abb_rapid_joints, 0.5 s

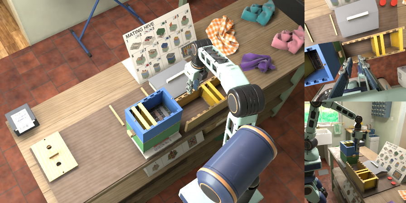R joints 33 10 14 107 -2 64 -19, 426 -145 1120, -1 1 -100, 1 -100 -1, 23. Torso joints 405. Base. Camera -152 502 2403, 42 -30 -86, -56 -83 2
MoveAbsJ [33.0,10.4,14.1,106.7,-2.2,63.7,-18.8], vmax, fine, tool0;
g_MoveTo 23.1;
Set_torso [405.0];
Set_base [0.0,0.0,0.0];

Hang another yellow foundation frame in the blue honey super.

MoveAbsJ [41.4,20.4,11.0,104.3,-4.4,56.0,-29.2], vmax, fine, tool0;
